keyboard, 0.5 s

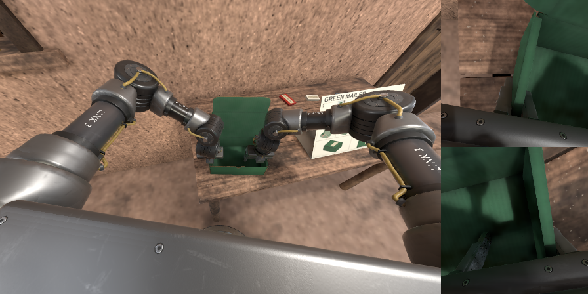R 168 634 376, -2 98 20, 100 2 0, 80. L -43 626 387, 1 92 38, 100 0 -1, 9. Base. Head 8 55. Camera 650, 0 82 58, 100 0 0

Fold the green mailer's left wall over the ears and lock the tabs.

L> a5 f1 s1 q3 j6 z15
